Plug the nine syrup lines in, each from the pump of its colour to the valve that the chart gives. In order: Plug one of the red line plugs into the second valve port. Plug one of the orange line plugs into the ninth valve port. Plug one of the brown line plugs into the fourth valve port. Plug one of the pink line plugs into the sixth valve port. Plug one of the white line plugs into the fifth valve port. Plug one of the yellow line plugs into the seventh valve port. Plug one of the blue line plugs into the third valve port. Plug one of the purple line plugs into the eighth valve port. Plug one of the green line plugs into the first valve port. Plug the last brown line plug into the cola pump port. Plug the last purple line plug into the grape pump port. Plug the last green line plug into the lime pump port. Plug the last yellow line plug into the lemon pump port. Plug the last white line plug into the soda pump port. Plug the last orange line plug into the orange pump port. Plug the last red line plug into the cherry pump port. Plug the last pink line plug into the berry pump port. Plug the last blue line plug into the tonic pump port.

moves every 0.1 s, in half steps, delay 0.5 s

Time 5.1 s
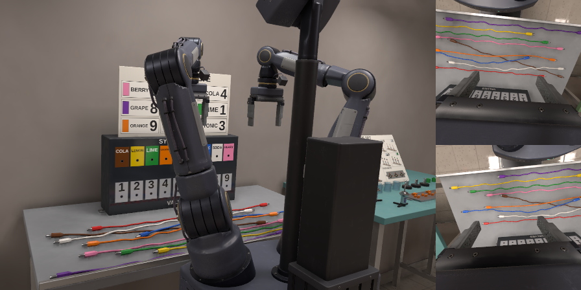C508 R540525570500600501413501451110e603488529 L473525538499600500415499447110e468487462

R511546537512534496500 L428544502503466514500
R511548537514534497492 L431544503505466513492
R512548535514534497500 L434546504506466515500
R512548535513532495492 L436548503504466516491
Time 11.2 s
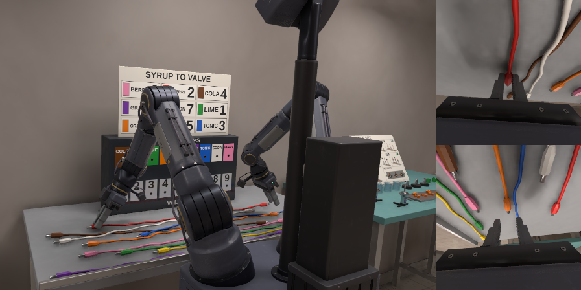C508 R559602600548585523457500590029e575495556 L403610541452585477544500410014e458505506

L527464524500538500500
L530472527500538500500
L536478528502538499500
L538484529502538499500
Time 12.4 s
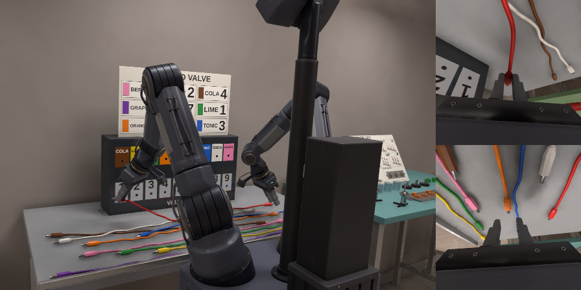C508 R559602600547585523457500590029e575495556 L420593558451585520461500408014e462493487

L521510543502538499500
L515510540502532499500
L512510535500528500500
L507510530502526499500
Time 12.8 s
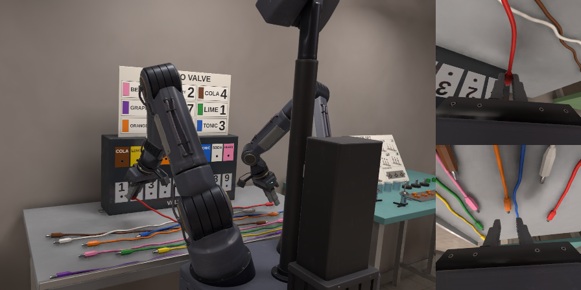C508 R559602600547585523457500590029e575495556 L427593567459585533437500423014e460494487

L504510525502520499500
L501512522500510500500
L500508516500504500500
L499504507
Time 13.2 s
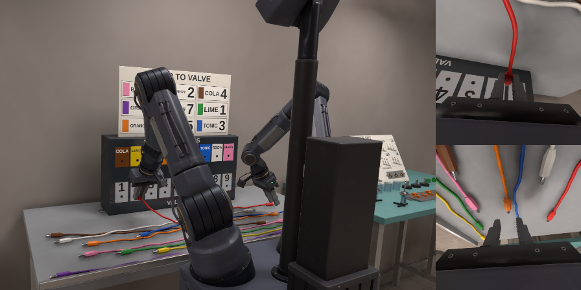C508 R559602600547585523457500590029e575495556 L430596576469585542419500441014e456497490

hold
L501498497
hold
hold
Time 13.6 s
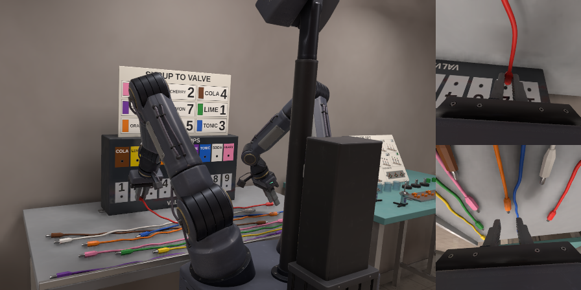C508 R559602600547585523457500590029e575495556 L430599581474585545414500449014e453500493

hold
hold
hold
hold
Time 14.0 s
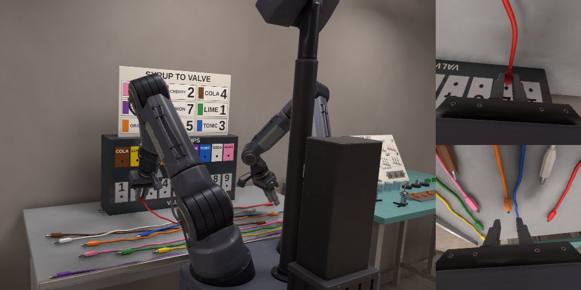C508 R559602600547585523457500590029e575495556 L430599581474585546414501449014e453500493

L499496503
L498494508
L495496512
L493498513
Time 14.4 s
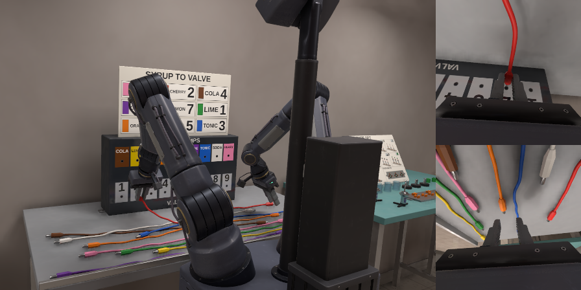C508 R559602600548585523457500590029e575495556 L430599581474585546414501449014e453500493

L495498512501500502500
L496498509
L498498505
hold
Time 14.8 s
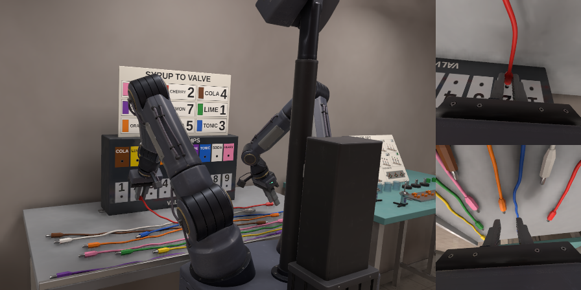C508 R559602600547585523457500590029e575495556 L430598583474585545414501449014e452501494

hold
R502516492499500498496 L495498507
R505534484 L491498516
R504542486 L487498523
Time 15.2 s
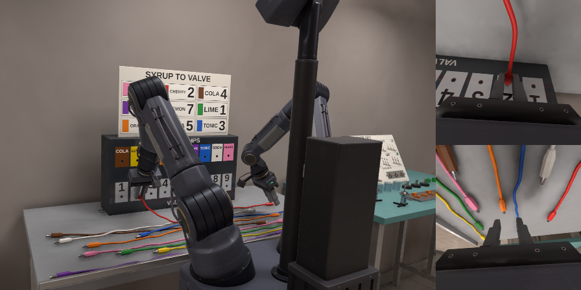C508 R559602600547585523457500590029e575495556 L429598585473585546414500449014e452502496

R501540490 L487498523
R502534495500498500500 L488498520
R501524497
L496498505
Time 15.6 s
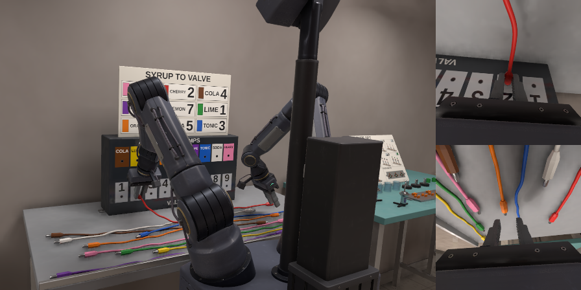C508 R560606598548585522457500590029e573496557 L428598586474585545414500449014e451503496

L501498497
L502498495
hold
hold
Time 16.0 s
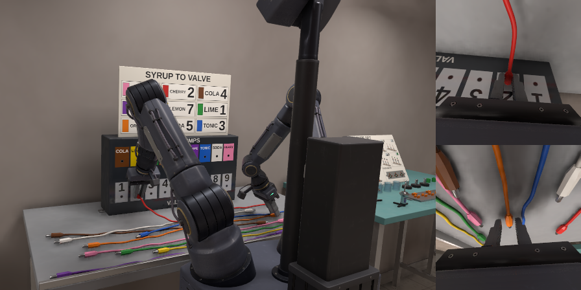C508 R560613597548585523456500590025e569498560 L427598588474586544414500449014e450504498

hold
R501500497500500500475 L503498496500500500515
hold
hold
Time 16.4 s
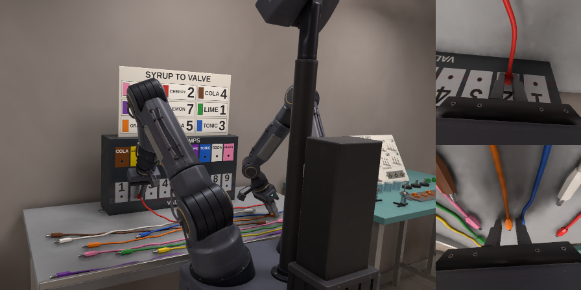C508 R560614597548585523456500590025e569499561 L427598588474585546414500449014e451503497

R502498499
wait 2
R500496500 L500496496
R500486500500494500500 L497484481
R498472501501486502500 L491472466500496500500
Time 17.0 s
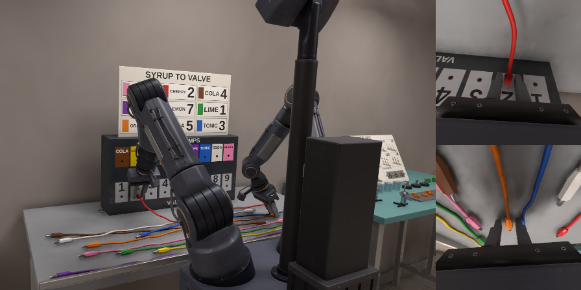C508 R560614597548585523456500590017e569499561 L427598587474585546414500449029e451503497

R496462502501478502500 L479476452500484500500
R494458506500470500500 L466486446500472500500
R490456510500466500500 L459494445500466500500
R484456513500464500500 L454496443500462500500
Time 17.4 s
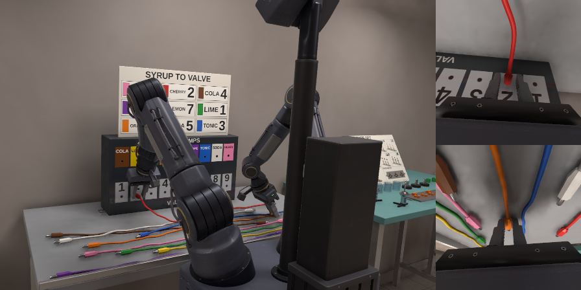C508 R560613598548585523456501590014e570498560 L427598587474585546414500449029e451502495

R482460517502464499500 L453500441498462501500e505494488
R476464519502464499500 L453502441498464501500e501496490
R469468523500464500500 L451506442500462500500
R467472527500462500500 L454506443500462500500
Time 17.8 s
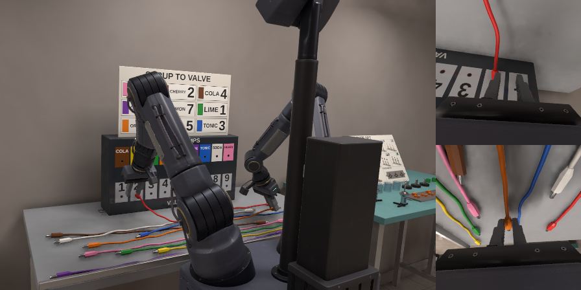C508 R559605599542585532440500580014e577493553 L422594576467585542422501437029e454498489

R466480530500464500500 L454506443500464500500
R463484529501464502500 L452506444500464500500
R462490530501462502500 L452508444498462501500
R462494530500464500500 L455510445498462501500
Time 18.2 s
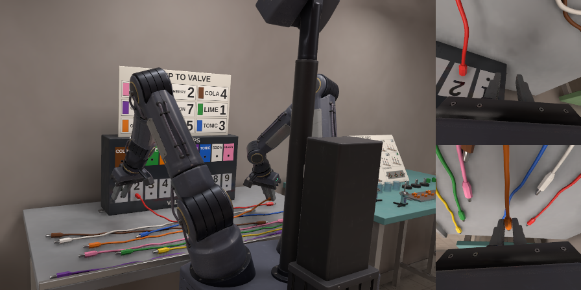C508 R554597603532585543420500560014e582491549 L411594564457585530443500418029e455496487

R462496530500464500500 L452510444501462502500
R462498530501464502500 L452510444500464500500
R462500530501462502500 L455510445500464500500
R462500530500462500500 L455510445500464500500
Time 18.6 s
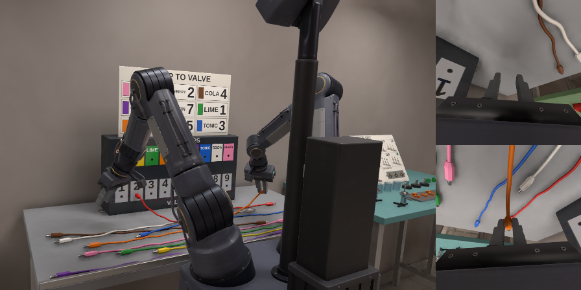C508 R546593609519585550407500536014e584491549 L401596552451585517468501405029e455496487

R463502529500464500500 L459510449498466501500
R464506531501464502500e504516528 L464510454498468501500
R464508531501462502500 L468508461500474500500
R466508530500464500500 L474506469500480500500
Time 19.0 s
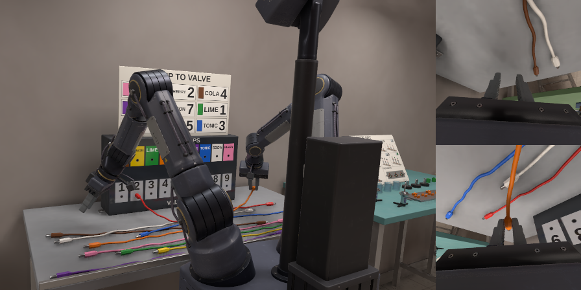C508 R537592616505585553400500509014e583492551 L390598539448585502496500400029e453498489

R470508528500466500500 L479506473500486500500
R475510525501470502500 L481504478501492502500
R479510520501474502500 L490500485
R482510517500478500500
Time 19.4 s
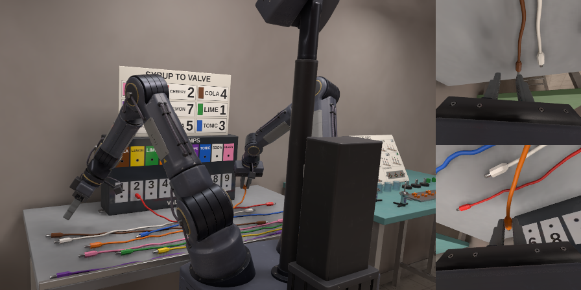C508 R529593622492585553401500484014e583494555 L382601530448585490519500402029e451500491

R484508517500486500500
R487510514
R493506508
hold
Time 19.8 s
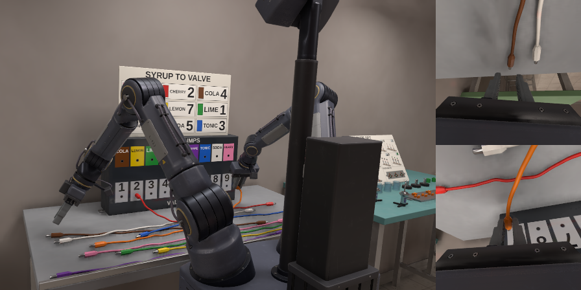C508 R522596629477584548410500457014e585499563 L377602524450585484530500405029e449502491

hold
hold
R502498499500498500500
hold
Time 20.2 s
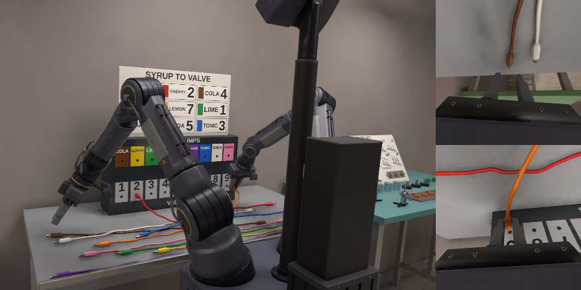C508 R518599632473585546414500450014e584502567 L376602523449585484530500405029e449502491

hold
hold
hold
hold
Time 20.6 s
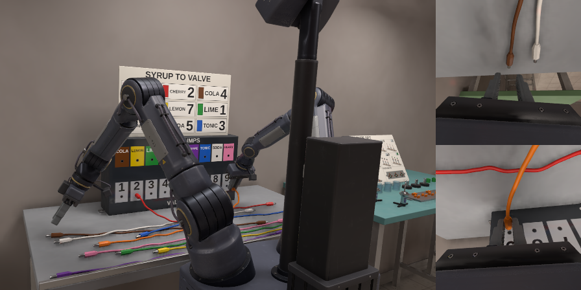C508 R518599633473585546414500450014e584502567 L376602523449585484530500405029e449502491

R496498502
R494496506
R494498510
R495498512
R494498510
R496498509
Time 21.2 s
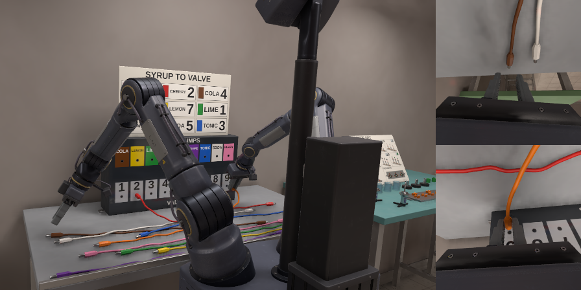C508 R518598633473585546414500449014e584503567 L376602523449585484530500405029e449502491

hold
R498498501
hold
hold
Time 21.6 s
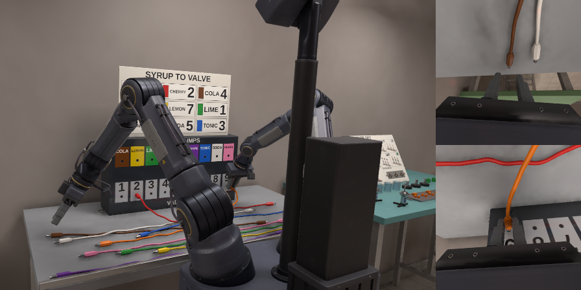C508 R516598636473585546414500449014e583504569 L376602523449585484530500405029e449502491

hold
R495498507501498502500 L502518499
R491498516 L504536500
R486498521 L506542499
R486498521 L504538498
L502532499
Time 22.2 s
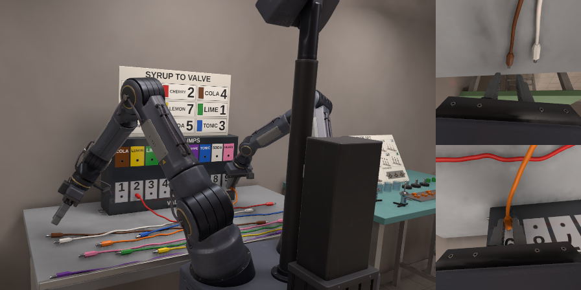C508 R516598636473585546414500449014e583504569 L376602523449585484530500405029e449502491

L500522500e490512507
R497498504 L500510500
R502498495
L502498499
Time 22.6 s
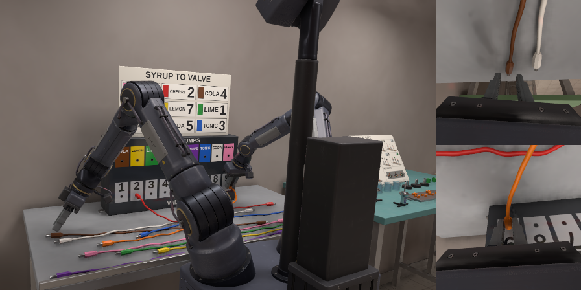C508 R515598638473585545414500449014e582506571 L377609523449585484530500405029e447505496

R502498495
hold
hold
R502498495500500500515 L502498499500500500471
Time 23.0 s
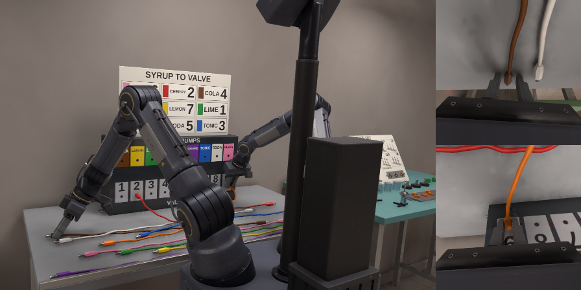C508 R514598639473585545414500449014e582506571 L377614523449585484530500405029e446507497

hold
hold
hold
R501498497
hold
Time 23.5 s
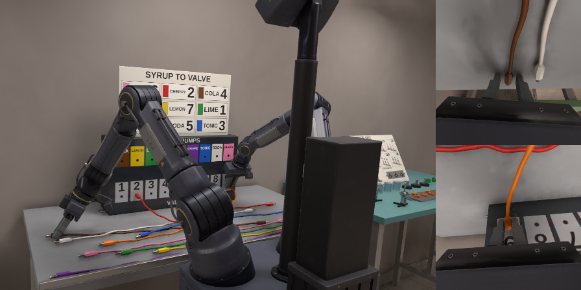C508 R514598639472584546414500449014e582506571 L377614524449585484530500405029e446506497

R503498496 L502496499
R510486485 L505476502500504500500
R520476473500504500500 L510454506500510500500
R528476464500516500500 L527438517500520500500
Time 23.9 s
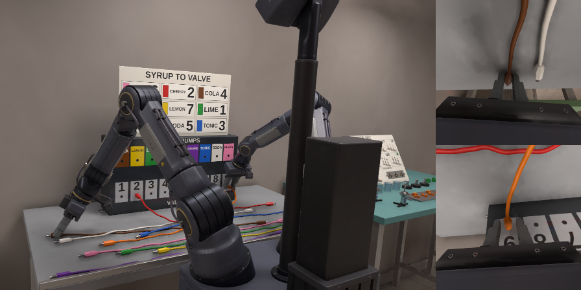C508 R515598638472584546414500449029e582505570 L377614524449585484530500405014e446506497

R530484463500526500500 L547436532500528500500
R532492462500532500500 L561444546500534500500
R538496461500536500500 L574456553500536500500
R540498460500538500500e496482471 L582468560500538500500
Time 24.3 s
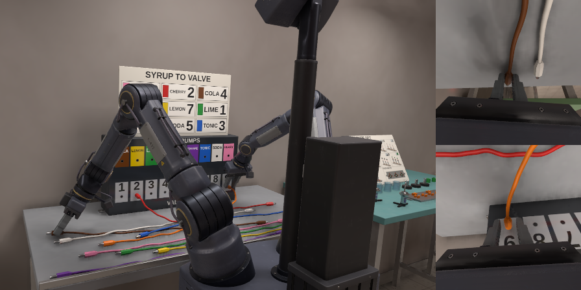C508 R517596636473584546413500450029e584503567 L378609525449585486526500404014e448503493

R539500459500536500500e498486479 L584476559500536500500
R538502457499536498500 L588484562500538500500
R537502460499536498500 L587490560499538498500
R536504458500536500500 L587494560501536497500
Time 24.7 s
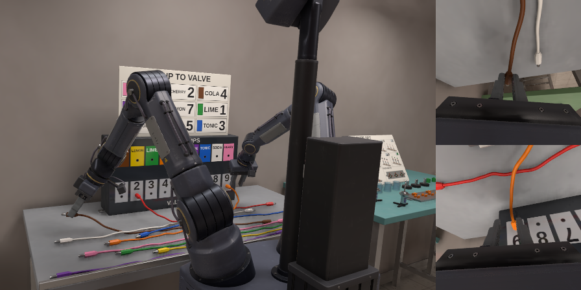C508 R523594629482584551405500468029e583498561 L388598532447585497506500400014e453497487

R538506457500536500500 L588496562502536499500
R538506457500536500500 L588498562500538500500
R538506457500536500500 L586498563500538500500
R538508457500536500500 L584500564502536499500
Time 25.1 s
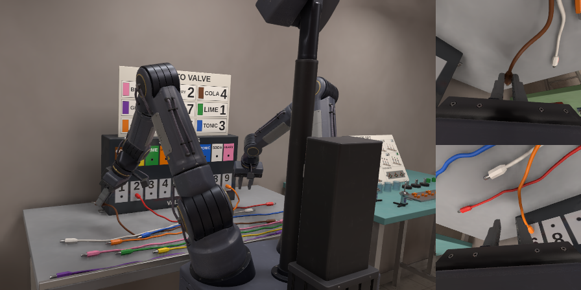C508 R532594619499584553400500498029e582493554 L409593548449585514474499404014e460493484

R538508457499536498500 L583502566502536499500e504510528
R537508455499536498500 L582506572500538500500e500514534
R535508456500536500500 L575508571500536500500
R537510455498536501500 L567510570502534499500
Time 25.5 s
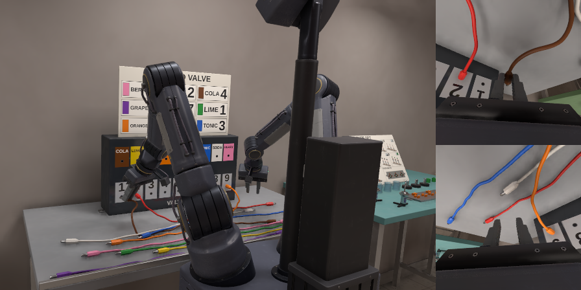C508 R540595610513584552403499525029e581492550 L428593562455585528447500415014e464492487

R535510456498536501500 L557512565502530499500
R534510454500536500500 L546514559500526500500
R534510457499534498500 L529512550500520500500
R533510460499532498500 L518512538
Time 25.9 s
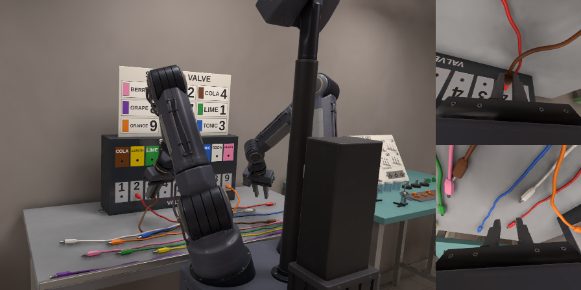C508 R549598601527584547414500551029e581491549 L445594578464585539426500433014e465495494

R529508462500530500500 L511510528
R525506466500524500500 L506504515
R520504473500520500500
R519504476500514500500
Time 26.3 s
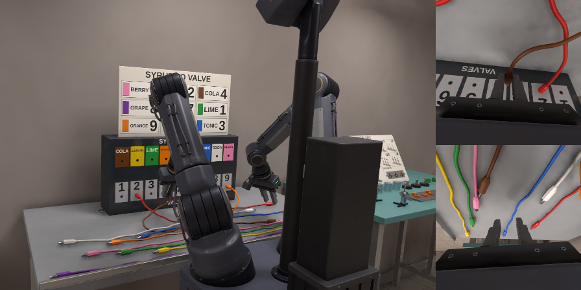C508 R556600592538585537430500571029e580491548 L455597592472585545414499448014e464500503

R515506478500508500500
R509502486
R504500495
hold
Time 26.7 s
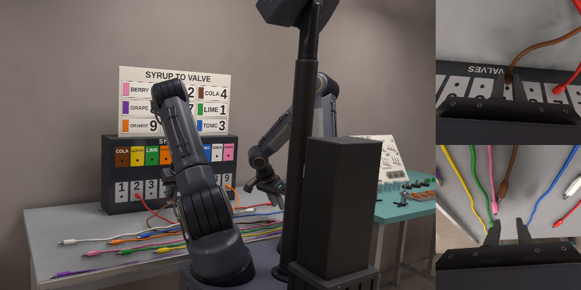C508 R562602585544585529445500584029e580490547 L456599596473585545414500449014e465502507

hold
hold
hold
hold
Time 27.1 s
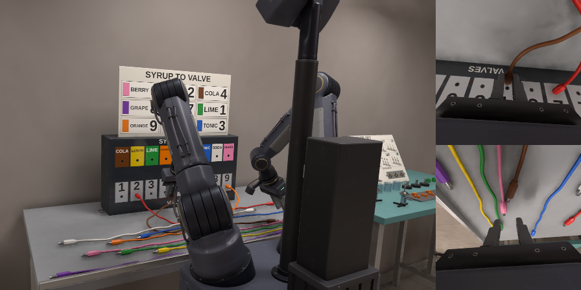C508 R564603582545585528448500586029e581490547 L456599596473585546414500449014e465502507

hold
hold
hold
hold
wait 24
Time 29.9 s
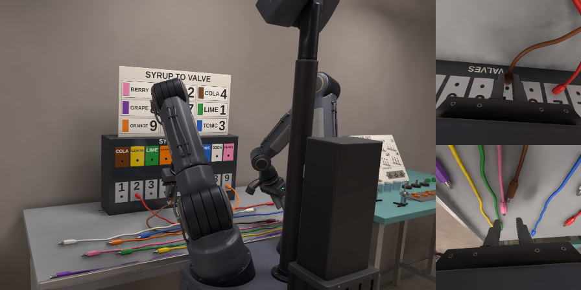C508 R564603582545585528448500585029e581490547 L456599596473585545414500449014e465502507

hold
hold
hold
hold
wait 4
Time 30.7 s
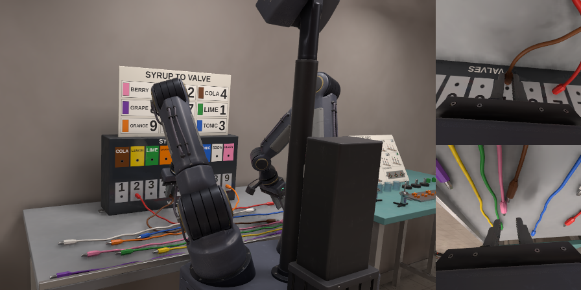C508 R564603582545585528448500585029e581490547 L456599596473585545414500449014e465502507

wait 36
L496498505
L492496511
L492496511
L492498511
L494498510
L494498510
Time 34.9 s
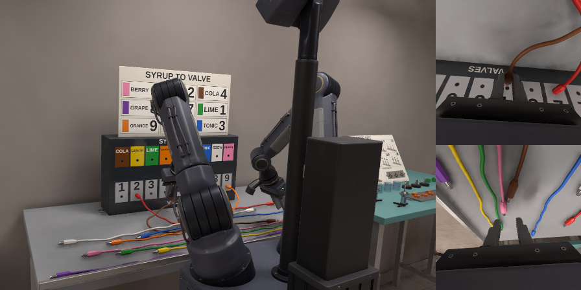C508 R564603582545585528448500585029e581490547 L456599596473585546414500449014e465502507

hold
L498500501
hold
hold
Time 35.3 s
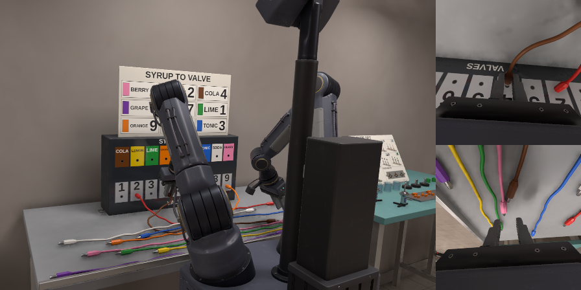C508 R564603582545585528448500585029e581490547 L454598599473585545414500449014e463504509

R504516495500504500495 L495500507
R509532495500508500500 L491500516
R507540496500508500500 L487500523
R504536498500506500500 L485498524
R502530499
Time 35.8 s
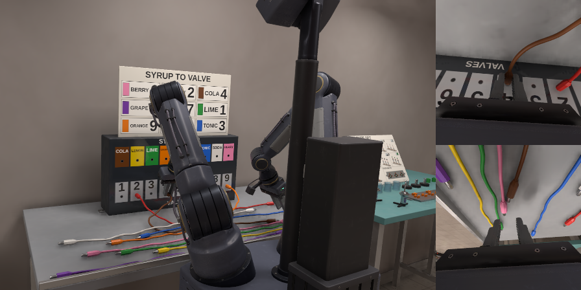C508 R564603582545585528448500585029e581490547 L454598600473585545414500449014e463504509

R500520500
L497498504
L500498496
R502502499 L502498495
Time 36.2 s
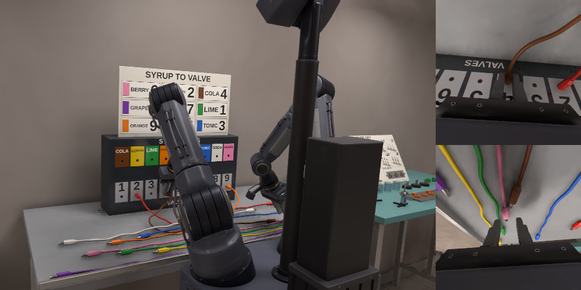C508 R566609581547585525452500588024e574493552 L453598602474586544414500449014e462506511

hold
hold
R500502500501500502476 L503498496500500500515
hold
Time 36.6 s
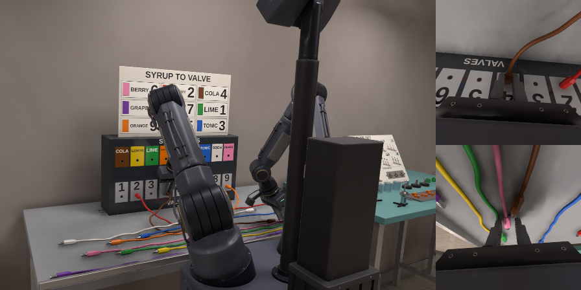C508 R566613582547585525453500588024e572494554 L452598603473585545414500449014e462506511

hold
hold
hold
hold
R498492501501496502500 L498492488
